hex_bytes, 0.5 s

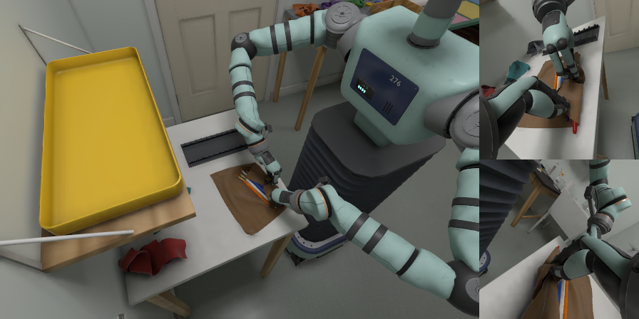R 127 675 417, 10 98 -14, 57 -17 -81, 0, tips 12 33 104, 18 43 105, 3 41 104. L 147 689 349, 9 97 24, 94 0 -35, 0, tips 12 -37 104, 21 -39 105, 4 -39 105. Base. Camera 709, 2 80 59, 100 -3 0

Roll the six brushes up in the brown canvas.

80187080C68F80B7FEFFF800800800800800800800800800800800800800800800FFF800800800800800800800800800800800800
